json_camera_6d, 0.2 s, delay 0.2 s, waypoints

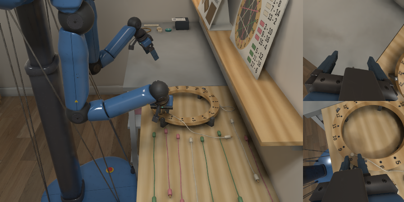R 55 39 1329, 12 35 93, 99 4 -14, 26. L 2 -272 1704, 42 61 67, 47 48 -74, 94. Base. Camera 1578, -2 -85 -53
{"right": {"position": [0.055, 0.039, 1.329], "rotation": [0.084, -0.935, 0.345, 0.990, 0.038, -0.138], "gripper": 0.026}, "left": {"position": [0.002, -0.272, 1.704], "rotation": [0.776, -0.624, 0.090, 0.474, 0.485, -0.735], "gripper": 0.094}, "base": [0.000, 0.000, 0.000]}

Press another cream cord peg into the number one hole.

{"right": {"position": [0.075, 0.032, 1.301], "rotation": [0.458, -0.871, 0.179, 0.845, 0.363, -0.393], "gripper": 0.026}, "left": {"position": [0.001, -0.273, 1.703], "rotation": [0.778, -0.622, 0.085, 0.469, 0.486, -0.738], "gripper": 0.094}, "base": [0.000, 0.000, 0.001]}
